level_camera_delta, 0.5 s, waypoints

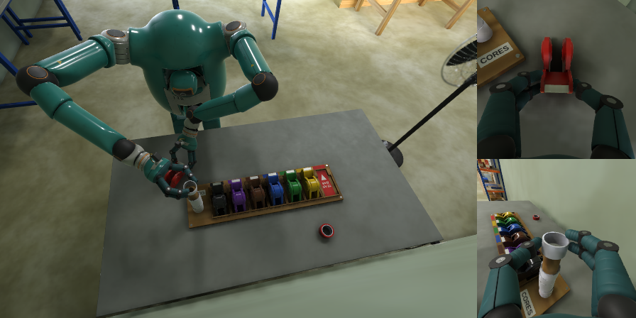R -144 651 272, 88 21 -43, -39 -21 -90, 36, tips 0 -31 145, 12 21 146, -12 25 146. L -231 838 447, -32 74 -59, -88 0 48, 38, tips 0 28 145, 12 -28 146, -12 -27 146. Base. Camera 879, 2 87 50, 100 -3 0

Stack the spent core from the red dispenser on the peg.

R500543498500500500498t500501500i500500500m500499500 L500502500501500500485t500476492i500520494m500520494 B500500500
